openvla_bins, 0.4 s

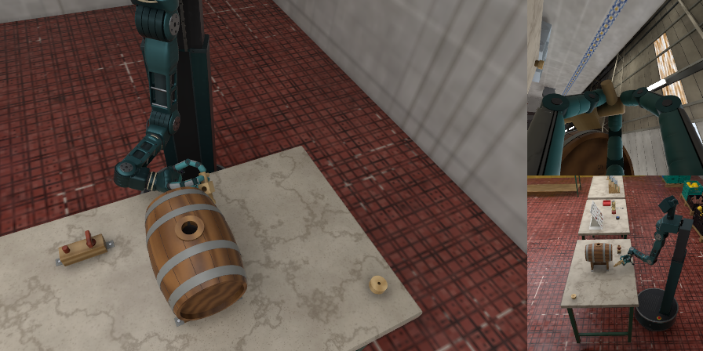R -186 1 1113, 94 -16 -29, -33 -60 -73, 21, tips 0 -20 150, 14 8 149, -17 10 149. Base. Camera 1015, 6 -64 -76

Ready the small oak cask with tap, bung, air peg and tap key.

99 132 135 69 106 123 11 128 128 127 128 128 127 128 128 128 128 128 128
